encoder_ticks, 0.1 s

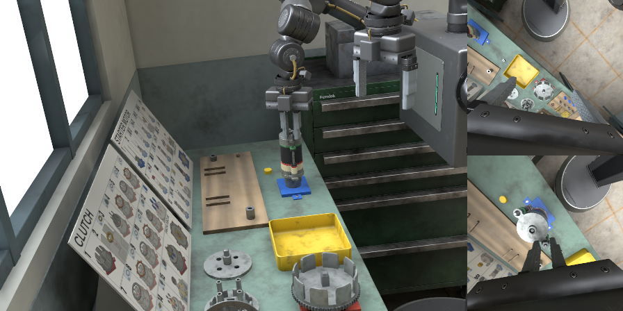R joints 124 9 -110 110 -65 27 128, 454 -63 975, 0 0 -100, -89 45 0, 19. L joints 162 41 -113 130 -78 58 -157, 319 271 1160, 0 0 -100, -47 88 0, 110. Torso joints 636. Base. Camera 638 1266 1490, -2 -92 -39, -99 6 -10
3460,2152,801,3300,1307,2354,3503,19,3895,2510,766,3524,1165,2709,257,110,636,0,0,2048

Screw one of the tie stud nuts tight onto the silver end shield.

3468,2149,789,3300,1321,2359,3273,0,3895,2510,766,3524,1165,2708,257,110,636,0,0,2048
